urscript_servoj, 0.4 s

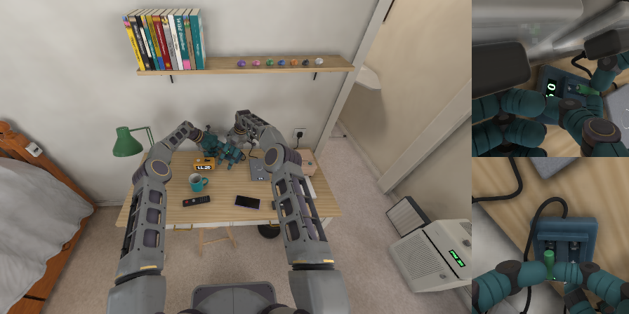R joints -2 78 14 34 -33 58 -132, 1018 -44 59, 24 13 -96, -83 53 -14, 5, tips 0 -19 208, 37 142 223, 0 14 210, -37 148 219. L joints 12 80 25 33 -7 55 69, 1020 38 53, 24 -59 -77, -28 -80 53, 0, tips 0 0 232, 37 -18 173, 0 -18 174, -37 -18 173. Torso joints 33. Camera 60 -3 987, 69 -3 -72, -5 -100 0
servoj([-0.0325, 1.3599, 0.2514, 0.6013, -0.5679, 1.0053, -2.3113]) # right
rq_move(248) # right
set_thumb([0.000, -0.019, 0.208]) # right
set_index([0.037, 0.142, 0.223]) # right
set_middle([0.000, 0.014, 0.210]) # right
set_ring([-0.037, 0.148, 0.219]) # right
servoj([0.2032, 1.4022, 0.4423, 0.5836, -0.1249, 0.9644, 1.2036]) # left
rq_move(255) # left
set_thumb([0.000, 0.000, 0.232]) # left
set_index([0.037, -0.018, 0.173]) # left
set_middle([0.000, -0.018, 0.174]) # left
set_ring([-0.037, -0.018, 0.173]) # left
set_torso([0.033])

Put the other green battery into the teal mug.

servoj([-0.0214, 1.2709, 0.2509, 0.7094, -0.5647, 0.9980, -2.2939]) # right
rq_move(255) # right
set_thumb([0.000, -0.013, 0.205]) # right
set_index([0.037, 0.128, 0.231]) # right
set_middle([0.000, 0.005, 0.205]) # right
set_ring([-0.037, 0.132, 0.229]) # right
servoj([0.2004, 1.4079, 0.4377, 0.5805, -0.1289, 0.9624, 1.2056]) # left
set_thumb([0.000, -0.003, 0.230]) # left
set_index([0.037, -0.018, 0.174]) # left
set_ring([-0.037, -0.018, 0.174]) # left
